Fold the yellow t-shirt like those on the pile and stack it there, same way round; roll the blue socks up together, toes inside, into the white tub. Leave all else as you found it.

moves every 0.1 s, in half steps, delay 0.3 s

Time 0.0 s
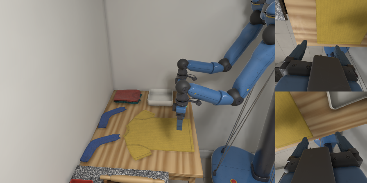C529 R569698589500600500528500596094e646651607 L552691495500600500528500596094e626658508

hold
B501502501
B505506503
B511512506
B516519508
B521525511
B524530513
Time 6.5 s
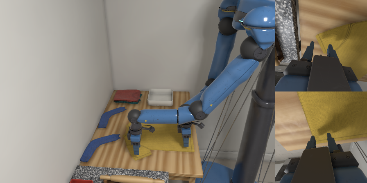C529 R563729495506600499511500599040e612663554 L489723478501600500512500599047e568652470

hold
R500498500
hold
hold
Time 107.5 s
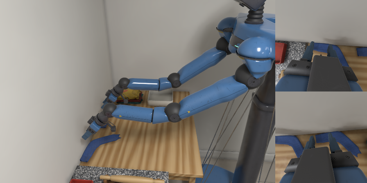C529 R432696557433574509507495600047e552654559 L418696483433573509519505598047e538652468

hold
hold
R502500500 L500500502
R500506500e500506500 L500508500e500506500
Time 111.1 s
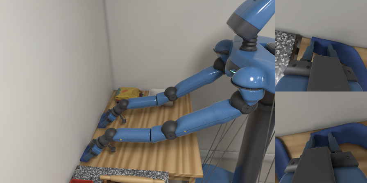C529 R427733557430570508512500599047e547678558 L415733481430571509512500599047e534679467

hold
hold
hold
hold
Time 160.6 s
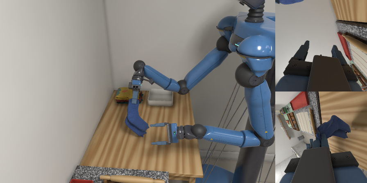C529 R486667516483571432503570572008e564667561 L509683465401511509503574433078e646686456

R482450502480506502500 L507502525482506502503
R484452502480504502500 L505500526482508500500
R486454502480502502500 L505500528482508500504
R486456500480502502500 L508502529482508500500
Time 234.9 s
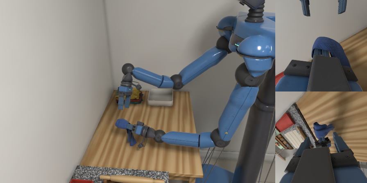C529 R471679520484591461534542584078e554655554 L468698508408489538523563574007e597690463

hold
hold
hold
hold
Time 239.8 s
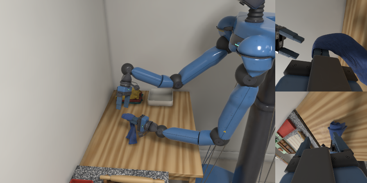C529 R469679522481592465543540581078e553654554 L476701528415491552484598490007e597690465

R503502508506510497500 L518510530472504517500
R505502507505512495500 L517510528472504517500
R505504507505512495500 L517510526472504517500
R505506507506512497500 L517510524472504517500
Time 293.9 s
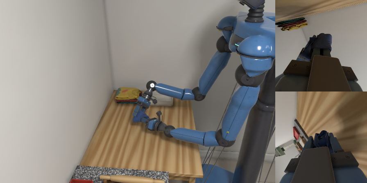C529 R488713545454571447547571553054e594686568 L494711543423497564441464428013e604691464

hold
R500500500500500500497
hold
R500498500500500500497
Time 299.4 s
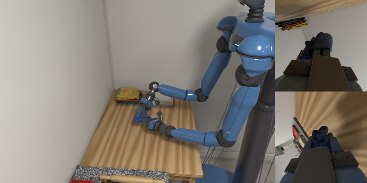C529 R492713541453571447546571553053e598687567 L494711542423497564441464427011e604691463

L509500493
R498500502500500500505 L509500493
L509500493
R496498502500502500505 L509500491
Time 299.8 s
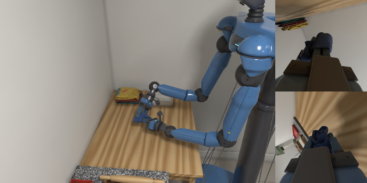C529 R493713541454571446546571553053e598687567 L495711542423497564441464428011e605691463

R496498502500502502505 L509500491
R496498502500500502505 L509500493
R498498502500500500505 L509500495
R498498502500502500505 L507500495
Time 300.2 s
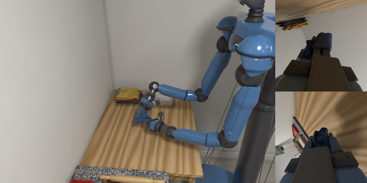C529 R493713541454571446547571553051e598687567 L496711541423497564441464428011e607691462

R498498502500502502505
R498498500500500502505 L504502498
R500500500500500500505
R500500500500500500505
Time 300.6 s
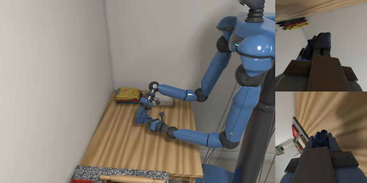C529 R493713541454571446547570553046e598687567 L497711540423497564441464428013e608692461

R500500500500500500505
R500498500500500500505
R500498498500500500505
R502500498500500500505
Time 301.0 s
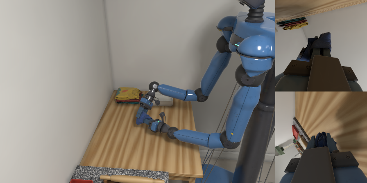C529 R493713541454571447546571554037e598687567 L498711539423497564441464428014e609692461

R502500500500500500505
R502500500500500500505
R500498500498500500505
R500498498498500500505
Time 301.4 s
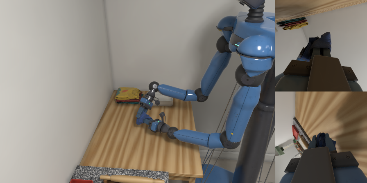C529 R492713541454571447546571554029e598687567 L498711539423497564441464428013e609692461

R500500500500500500505
R502500500500500500505
R502500500500500498490
R502498498500500498491
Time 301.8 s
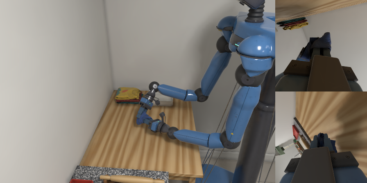C529 R492713541453570447546571553021e598687567 L498711539423497564441464428013e609692461

R500498498500500500493
R500498498500500500493
R502498498500498500493
hold
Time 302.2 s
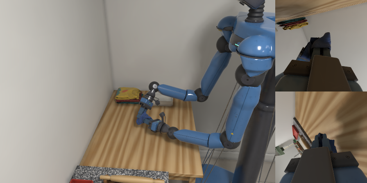C529 R493713541454571447547571553014e598687567 L498711539423497564441464428013e609692461

hold
hold
hold
L500500502493500507500
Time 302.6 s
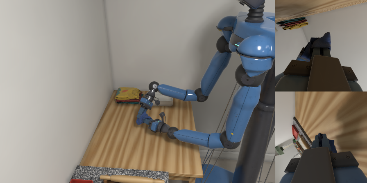C529 R493713541454571447546570554013e598687567 L498711539423497564441464427013e609692461

L500500502485500512500
L500500500480500516500
L502500498476498519500
R500500500 L504502498474498521500
L506502497474500521500
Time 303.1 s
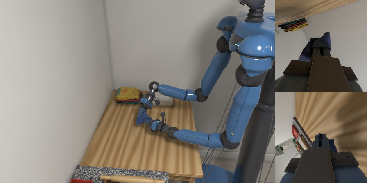C529 R493713541454571447546571554013e598687567 L498711539423497564444456430013e609692461

L505500495476500519500
R500498500 L507500495478498517500
L507502495482498514500
L507502495485500512500
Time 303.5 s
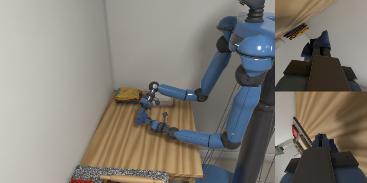C529 R493713541454571446546571554012e598687567 L499711538423497564453435440014e609692460

L507500493489500509500
L507498493493500507500
L507498495495500505500
L505500495496500502500
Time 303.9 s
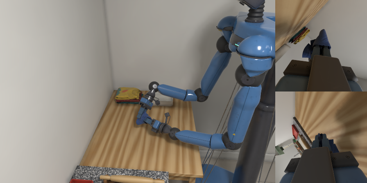C529 R493713541454571446546571554012e598687567 L500711537423497564461423449014e611692459

hold
L502500500
hold
hold
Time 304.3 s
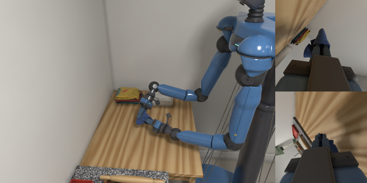C529 R493713541454571446546571554012e598687567 L502711536423497564463420452014e612692458

hold
L502500498
L505500495
L507500493
L509498493
L509498493
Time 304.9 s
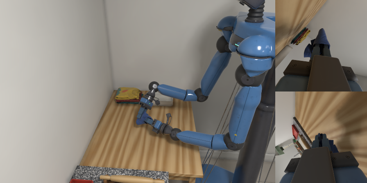C529 R492713541454571446546571554012e598687567 L502711536423497564463420452014e613692458

L509500491
L511500491
L513500490
L513500488
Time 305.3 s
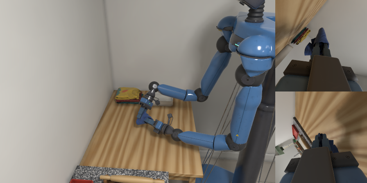C529 R493713541454571446546571554012e598687567 L504711534423497564463420452015e615692457

L514500486
L518500486
L520498484
L522500481
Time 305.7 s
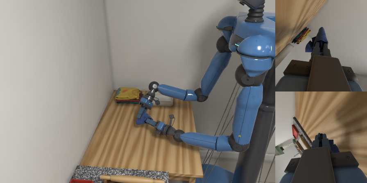C529 R492713541454571446546571554012e598687567 L506711532423497564463420452015e618692455

L524500481
L522500481
L520500484
L518500486
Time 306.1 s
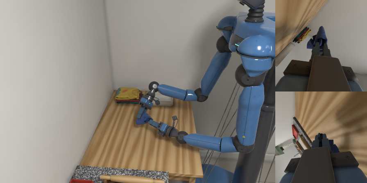C529 R492713541454571446546571554012e598687567 L511712528423497564463420452015e622691453

L515500488
L511500491
L507500493
hold
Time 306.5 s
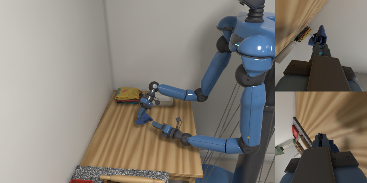C529 R493713541454571446546571554012e598687567 L515712525423497564463420452015e627690450

hold
hold
R503490512498506500500
R507482523498510502500
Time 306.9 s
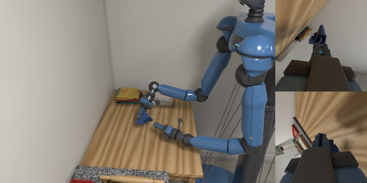C529 R493713541454571447546571554012e598687567 L517712523423497564463420452015e629690449

R508480529498510502500
R508480533498512502500
R510482537498514502500
R511486541496514502500
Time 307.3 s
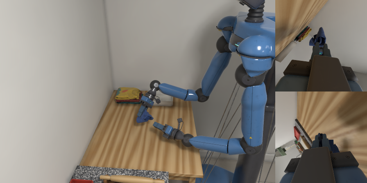C529 R493711545451570448548571551012e599688567 L517712523423497564463420452015e629690449

R512488547496514502500
R512488553496516504500
R513490559496518504500
R516490565496518504500
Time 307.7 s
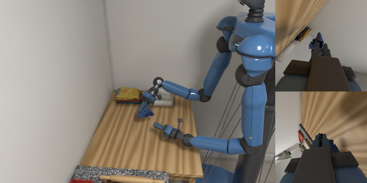C529 R496707553444568452552573544012e604689568 L517712523423497564463420452015e629690449

R516490571496520504500
R517490575496520504500
R519492578497522506500
R520492582499522506500
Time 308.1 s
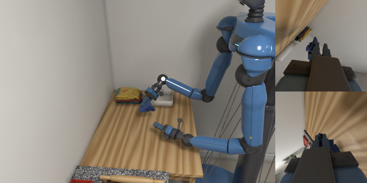C529 R499705567436565458554576535012e609690570 L517712523423497564463420452015e629690449

R520494582499522506500
R518494580497522506500
R519496578496520504500
R519498576498520504500
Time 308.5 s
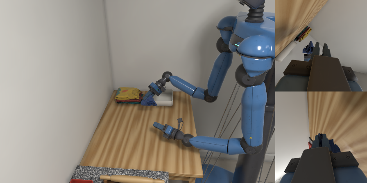C529 R503703585427561468556579525012e614691570 L517712523423497564463420452015e629690449

R519500574499520506500
R519500576499520506500
R520502582499520506500
R520506584499520506500
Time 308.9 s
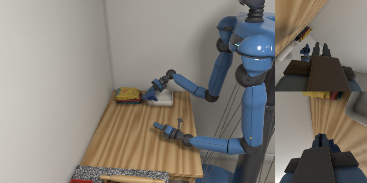C529 R508702602421557479555582514012e617691571 L517712523423497564463420452015e629690449

R520510584501522506500
R520512580501522506500
R519512572499518506500
R516514565500516504500
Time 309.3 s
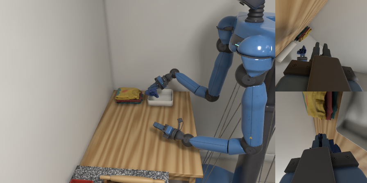C529 R512703621416553491553585506012e618691572 L517712523423497564463420452015e629690449

R513514555500514504500
R511514543500512504500
R508516531500508502500
R507516523500506502500
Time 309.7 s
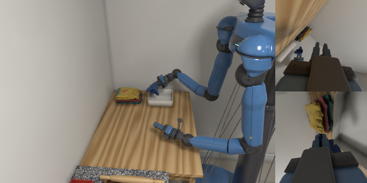C529 R516707636413550502550587499012e618691574 L517712523423497564463420452015e629690449

R504518520500506502500
R504522516498506502500
R504522514
R503524512500504500500
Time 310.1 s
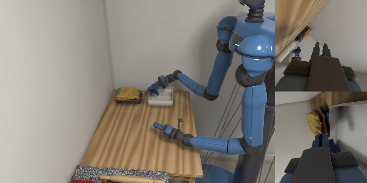C529 R518710643412548508547588496012e618691576 L517712523423497564463420452015e629690449

R503526510
R502526504
R500514502
R500504500
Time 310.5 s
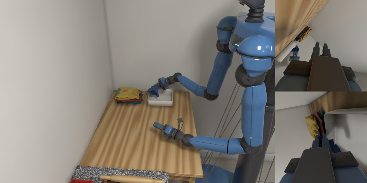C529 R519716646412547510547588494012e618691576 L517712523423497564463420452015e629690449

hold
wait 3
R498508500
R498516500
R498518500
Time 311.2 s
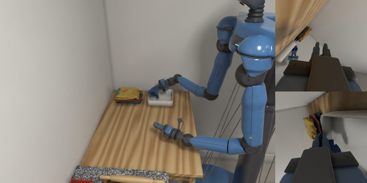C529 R519718647412547511547588494012e618691576 L517712523423497564463420452015e629690449

R498518500
R500518500
R502516500
R502514500
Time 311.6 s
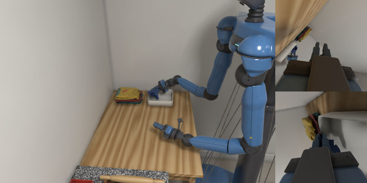C529 R519721647412547511547588494012e618691577 L517712523423497564463420452015e629690449

R502512500
R504512500
R506510499
R510508499500500498500
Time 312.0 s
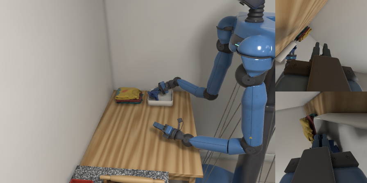C529 R519725647412547510547588494012e618691577 L517712523423497564463420452015e629690449

R512508499500500496500
R512506499500500496500
R512506499499500494500
R514506498499500494500
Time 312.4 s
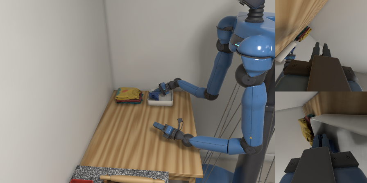C529 R520727647413548510547588494012e618691576 L517712523423497564463420452015e629690449

R514504498499500492500
R514504498499500490500
R516504500497502490500
R516504498497502490500
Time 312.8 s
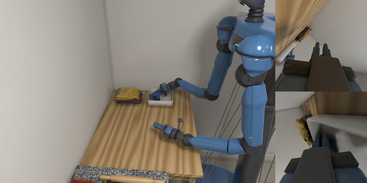C529 R523729646415551510551586494012e619691575 L517712523423497564463420452015e629690449

R514502498499500488500
R512502499499500488500
R510502499499500492500
R510502499499500494500
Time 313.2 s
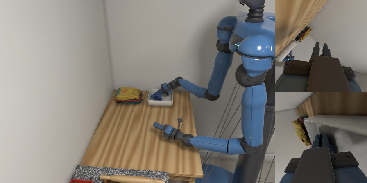C529 R526730646419557510557582493012e620691575 L517712523423497564463420452015e629690449

R510500499499500494500
hold
hold
R500500500
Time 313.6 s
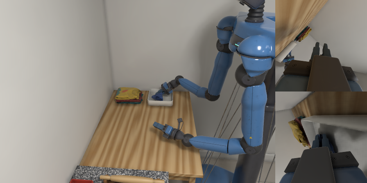C529 R529730646423563510562578492012e620691574 L517712523423497564463420452015e629690449

hold
R500500500500500500510
R500500500500500500505
R500498500
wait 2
